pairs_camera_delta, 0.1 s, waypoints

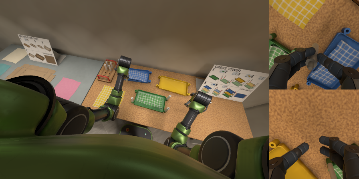R 452 114 755, 0 46 89, -74 60 -31, 20, tips 0 -19 145, 12 18 146, -12 18 146. L -78 -121 822, 1 53 85, -24 -82 51, 6, tips 0 13 144, 12 -6 145, -12 -15 146. Base. Camera 846, 0 -46 -89

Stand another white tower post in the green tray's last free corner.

R: position x=+0 y=+0 z=+0 rotation rx=+0.0 ry=-0.1 rz=-0.2 thumb thumb_x=+0 thumb_y=-1 thumb_z=+0 index index_x=+0 index_y=+0 index_z=+0 middle middle_x=+0 middle_y=+0 middle_z=+0 | L: position x=+59 y=+51 z=-6 rotation rx=-0.2 ry=+0.7 rz=+0.6 grip=-6 thumb thumb_x=+0 thumb_y=-19 thumb_z=-9 index index_x=+0 index_y=+9 index_z=-4 middle middle_x=+0 middle_y=+22 middle_z=-11 | base forward=+0 left=+0 turn_left=+0.0
